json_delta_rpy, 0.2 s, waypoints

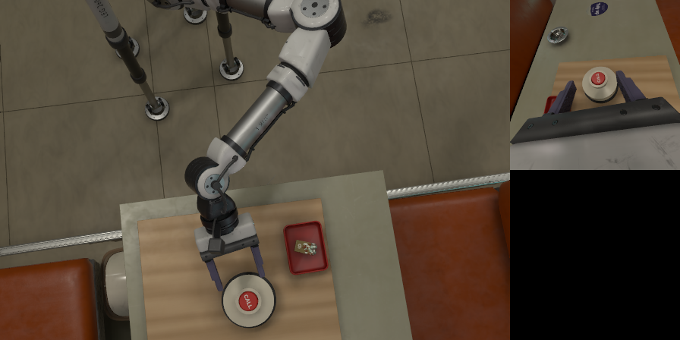R 858 -170 1020, 80 -17 -58, -20 -98 1, 74. Camera 861 -134 2121, -15 8 -98, 49 87 0

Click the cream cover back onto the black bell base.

{"done": true}
